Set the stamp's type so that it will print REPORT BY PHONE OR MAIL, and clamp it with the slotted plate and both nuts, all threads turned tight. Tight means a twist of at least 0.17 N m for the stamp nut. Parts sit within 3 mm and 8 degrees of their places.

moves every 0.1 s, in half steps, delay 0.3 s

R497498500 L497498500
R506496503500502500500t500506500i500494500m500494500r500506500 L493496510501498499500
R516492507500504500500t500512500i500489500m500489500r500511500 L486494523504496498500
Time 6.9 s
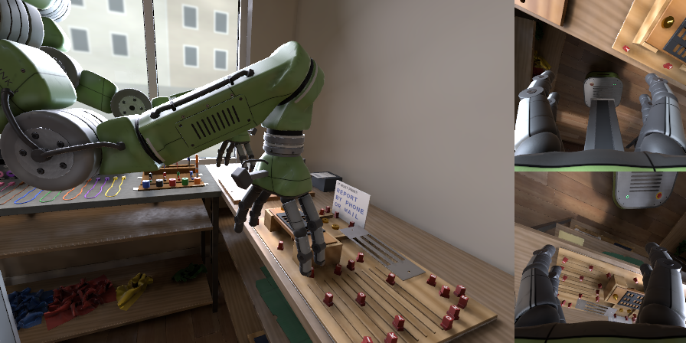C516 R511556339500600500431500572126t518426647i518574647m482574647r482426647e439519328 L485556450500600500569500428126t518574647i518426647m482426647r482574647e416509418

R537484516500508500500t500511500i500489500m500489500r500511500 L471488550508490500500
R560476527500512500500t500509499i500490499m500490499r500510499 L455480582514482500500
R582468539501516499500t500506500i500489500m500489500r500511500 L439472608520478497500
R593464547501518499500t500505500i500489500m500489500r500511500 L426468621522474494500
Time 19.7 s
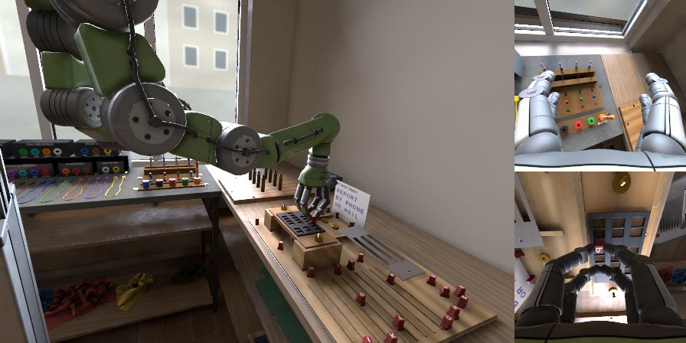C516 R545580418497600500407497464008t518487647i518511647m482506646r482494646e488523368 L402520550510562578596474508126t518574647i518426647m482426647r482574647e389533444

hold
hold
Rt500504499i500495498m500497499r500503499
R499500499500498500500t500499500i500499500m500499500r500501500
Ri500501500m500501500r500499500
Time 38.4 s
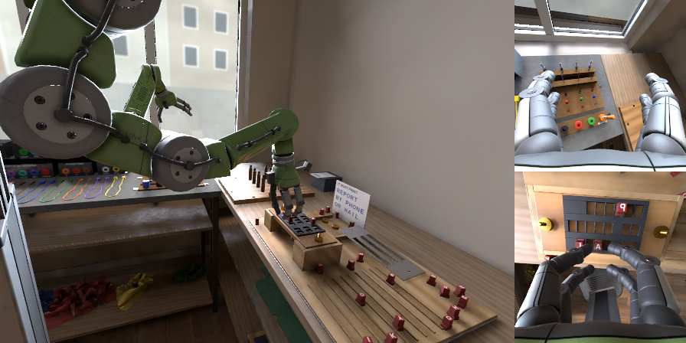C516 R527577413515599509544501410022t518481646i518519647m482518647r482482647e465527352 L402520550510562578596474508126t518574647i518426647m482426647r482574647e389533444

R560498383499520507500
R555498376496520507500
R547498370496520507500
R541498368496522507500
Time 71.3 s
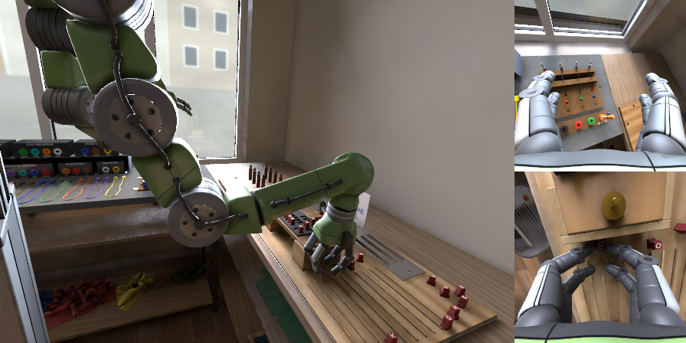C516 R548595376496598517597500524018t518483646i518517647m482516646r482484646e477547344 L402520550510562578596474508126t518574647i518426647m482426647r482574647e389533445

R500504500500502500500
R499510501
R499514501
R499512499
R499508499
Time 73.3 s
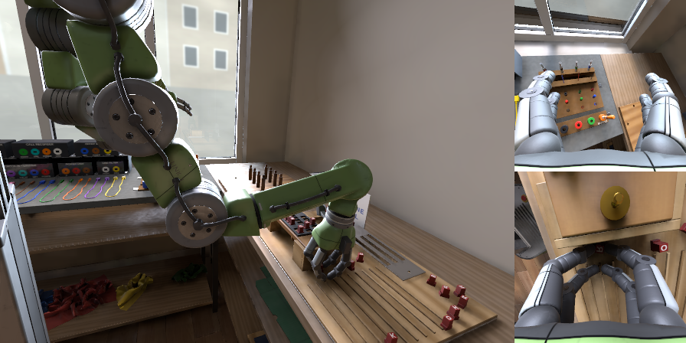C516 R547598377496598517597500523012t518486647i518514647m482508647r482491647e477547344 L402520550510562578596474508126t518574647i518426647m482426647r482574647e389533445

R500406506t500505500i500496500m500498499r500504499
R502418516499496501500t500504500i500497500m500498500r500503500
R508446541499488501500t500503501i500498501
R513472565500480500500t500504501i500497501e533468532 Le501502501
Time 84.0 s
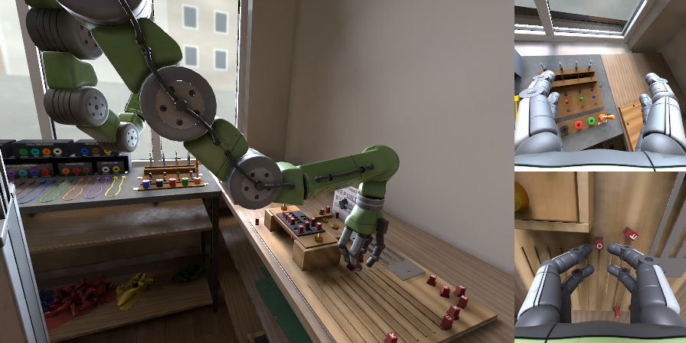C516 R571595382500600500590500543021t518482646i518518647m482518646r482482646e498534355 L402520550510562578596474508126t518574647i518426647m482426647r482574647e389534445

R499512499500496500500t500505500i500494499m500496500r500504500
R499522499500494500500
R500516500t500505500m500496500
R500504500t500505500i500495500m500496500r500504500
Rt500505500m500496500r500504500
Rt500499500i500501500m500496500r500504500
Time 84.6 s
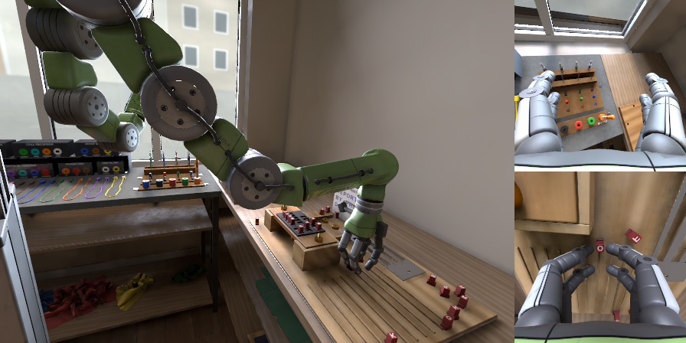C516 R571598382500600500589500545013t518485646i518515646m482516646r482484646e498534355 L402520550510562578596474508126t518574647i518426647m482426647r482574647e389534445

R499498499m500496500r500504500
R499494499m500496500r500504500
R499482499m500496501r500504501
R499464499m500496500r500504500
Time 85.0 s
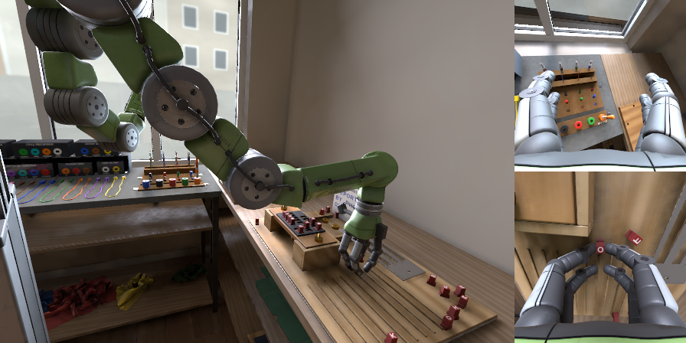C516 R571598383500600500589500546010t518488647i518514647m482512646r482488646e498534355 L402520550510562578596474508126t518574647i518426647m482426647r482574647e389534445

R500434497t500502499i500498499m500499499r500501499
R499410499500498500500t500506498i500493498m500494497r500506497
R493406507500490500500t500502500i500498500m500497500r500503500
R483416520499478501500t500503501i500497501
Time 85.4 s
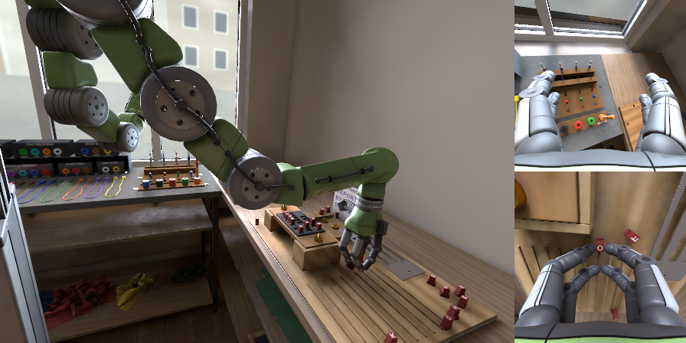C516 R571596383500600500589500546012t518486647i518514647m482508647r482492647e498534355 L402520550510562578596474508126t518574647i518426647m482426647r482574647e389534445

R464444546499450501500t500503501i500498501
R447472573499422501500t500504500i500496500
R431492595499402501500t500505500i500495500
R423496606499394501500t500501500i500499500m500497499r500503499
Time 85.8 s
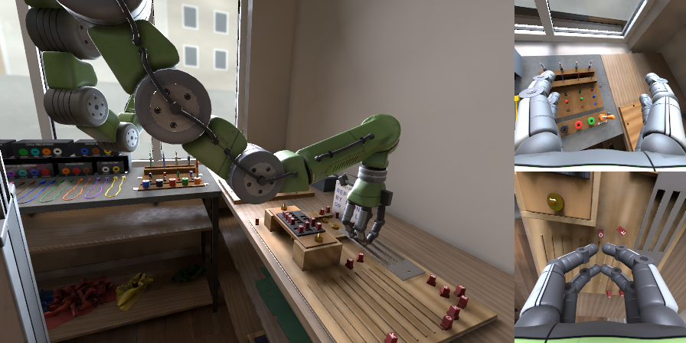C516 R569576385501600500585499553005t518490646i518511646m482507647r482493647e499532356 L402520550510562578596474508126t518574647i518426647m482426647r482574647e389534445

R416498608500390500500t500504498i500494497m500491496r500509496
R418500604501394501500t500506497i500491496m500488495r500512495
R430502585501412501500r500511495
R448506561501436501500t500503499i500495498m500493497r500507497
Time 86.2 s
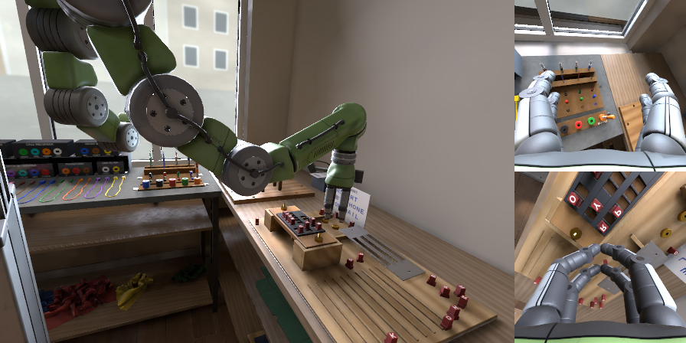C516 R556573404501600499534500594000t518494647i518508647m482507648r482493648e493531364 L402520550510562578596474508126t518574647i518426647m482426647r482574647e389534445

R470516532501464501500i500496498
R490522510501486501500m500494497r500506497
R499520499
R501512496
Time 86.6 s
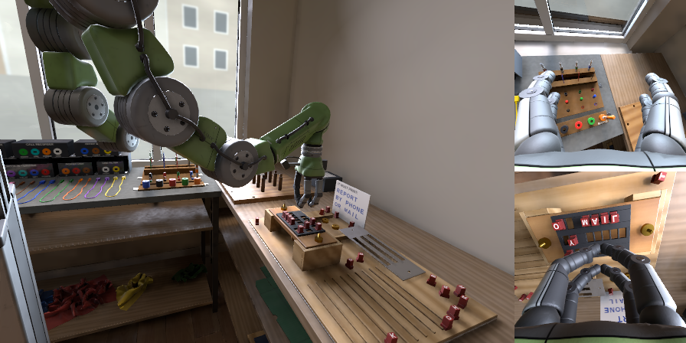C516 R541574422500600500470501595000t518494646i518507646m482506647r482494647e487531371 L402520550510562578596474508126t518574647i518426647m482426647r482574647e389534445

R500506497
R500502497m500494497r500506497
hold
hold
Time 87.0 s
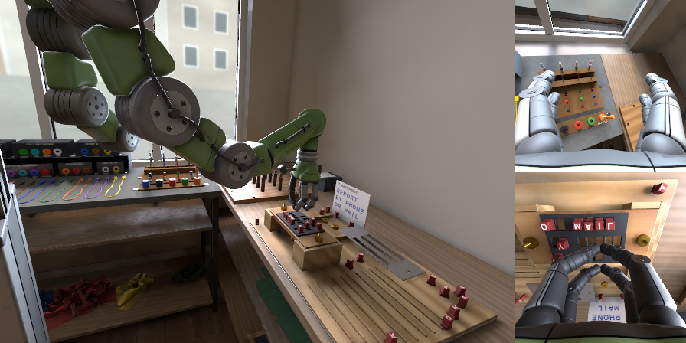C516 R540578424500600500464500593000t518494646i518507646m482506647r482494647e486532371 L402520550510562578596474508126t518574647i518426647m482426647r482574647e389534445

Rt500502498m500495497r500505497
hold
Rr500505498
Rt500503499i500497499m500495498r500505498
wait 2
R500488497t500501499i500498499m500497498r500503498
R500480497t500495500i500504500m500504500r500496500
R501482496500502500500t500489500i500510500m500512500r500488500
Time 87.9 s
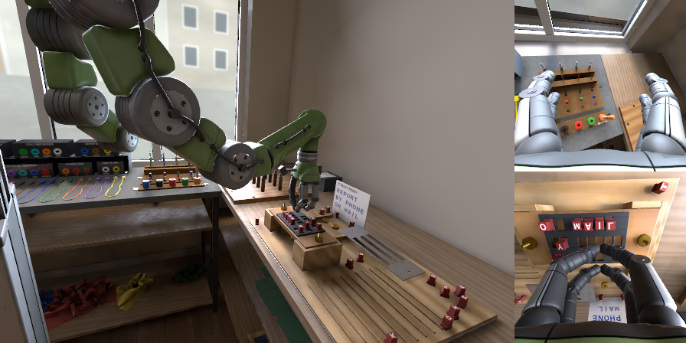C516 R540578424500600500464500593000t518494646i518507646m482506646r482494646e486532371 L402520550510562578596474508126t518574647i518426647m482426647r482574647e389534445

R505492489500510500500t500488501i500512501m500514501r500486501
R526498464500534500500
R548498438500560500500m500505500r500495500
R567498412500586500500t500499500i500501500m500501500
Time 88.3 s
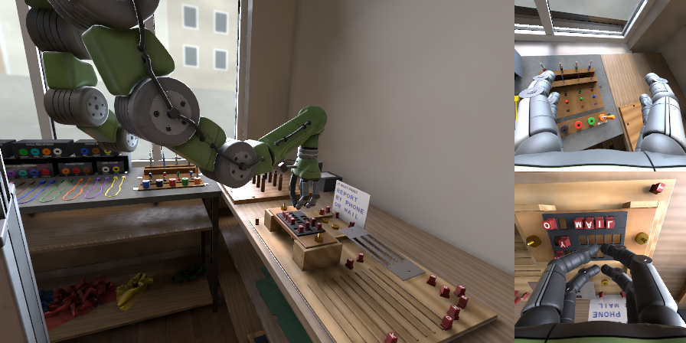C516 R540576424500600500464500593001t518491646i518509646m482508646r482492646e486531371 L402520550510562578596474508126t518574647i518426647m482426647r482574647e389534445

R578500395500604500500
R581500389500612500500m500499500r500501500
R580504391500610500500
R567530404500598500500
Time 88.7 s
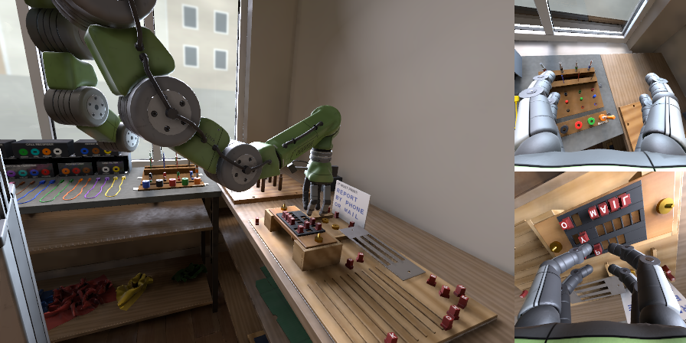C516 R549575412500600500505500600022t518481647i518519647m482520647r482480647e490532367 L402520550510562578596474508126t518574647i518426647m482426647r482574647e389534445

R552556422499580499500t500501500m500499500r500501500
R529566453499552499500
R511562480500524497500
R503548494
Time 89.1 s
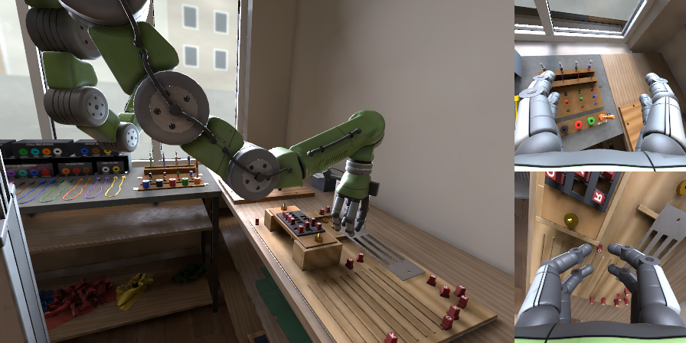C516 R566578390499600501575500566022t518481647i518519647m482519647r482481646e498532358 L402520550510562578596474508126t518574647i518426647m482426647r482574647e389534445

R499534499
R497522500
R499512501500500500500
R499506499
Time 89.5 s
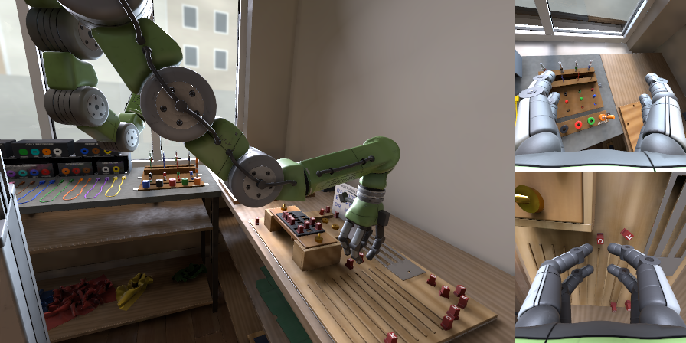C516 R571591383500600500589500546021t518482647i518519647m482519647r482481646e499533355 L402520550510562578596474508126t518574647i518426647m482426647r482574647e389534445

R499502499
hold
hold
hold
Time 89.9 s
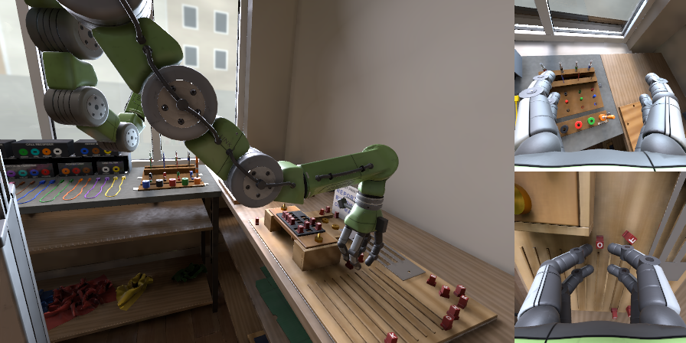C516 R571595384500600500589500546021t518482647i518519647m482519647r482481646e499534355 L402520550510562578596474508126t518574647i518426647m482426647r482574647e389534445

hold
R497512500500502500500t500505500i500495500m500495500r500505500
R497522503500504500500
R499516501t500505500i500495500m500495500r500505500
Rt500505500i500495500m500495500r500505500
Rt500505500i500495500m500495500r500505500
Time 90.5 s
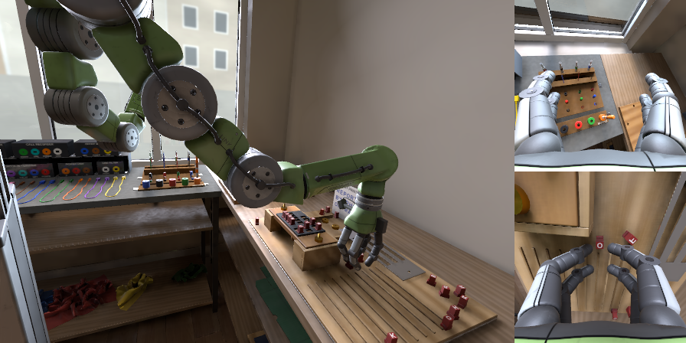C516 R571596384500600500589500545019t518483647i518518647m482518647r482482646e499534355 L402520550510562578596474508126t518574647i518426647m482426647r482574647e389534445

Rt500499500i500499500m500495500r500505500
Rt500499499m500495500r500505500
Rm500495500r500505500
R499500499t500502500i500497499m500499500r500501500
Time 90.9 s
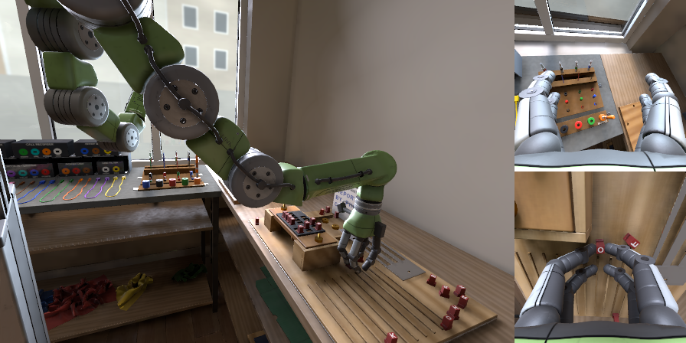C516 R571598384500600500590500544009t518488647i518513647m482512647r482488647e499534355 L402520550510562578596474508126t518574647i518426647m482426647r482574647e389534445

Rt500506498i500492497m500495497r500505497
Rt500507498i500489496m500492496r500507496
Ri500490496
R499496499t500507497
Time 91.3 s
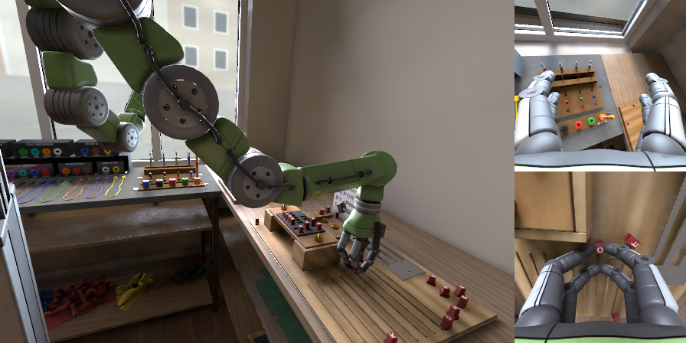C516 R571598384500600500590500544010t518487647i518513647m482507647r482493647e499534355 L402520550510562578596474508126t518574647i518426647m482426647r482574647e389534445

R499484499
R499464499
R499434499
R497408500
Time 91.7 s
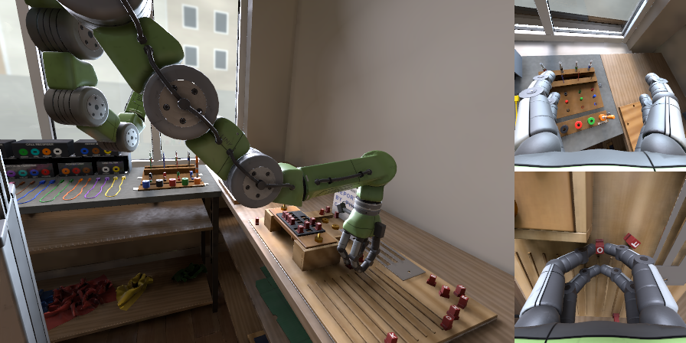C516 R570598384500600500590500544008t518488647i518512647m482506646r482494646e499534355 L402520550510562578596474508126t518574647i518426647m482426647r482574647e389534445

R493404507500492500500
R485416519500478500500
R466444545500450500500
R446472571499420501500
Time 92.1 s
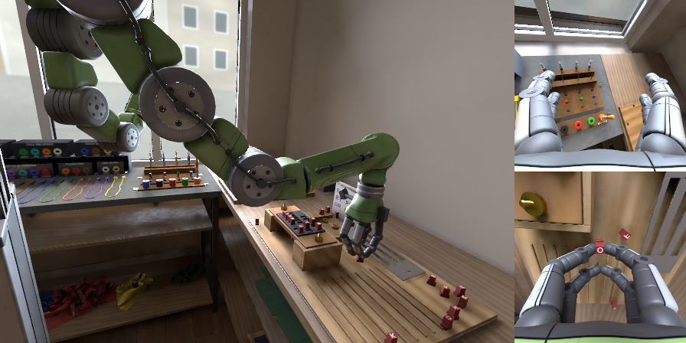C516 R570585384500600500590500544008t518488647i518512647m482506646r482494646e499533356 L402520550510562578596474508126t518574647i518426647m482426647r482574647e389534445

R433490591499400501500
R425496602499392501500
R418498604500390500500
R419498599500392500500
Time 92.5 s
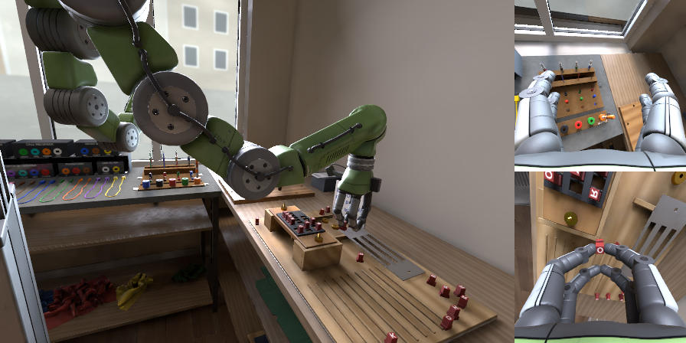C516 R564573393501600500568499573008t518488647i518512647m482506646r482494646e497531360 L402520550510562578596474508126t518574647i518426647m482426647r482574647e389534445

R431502581500410500500
R449508559501436501500
R471516530501464501500
R490522510501486501500
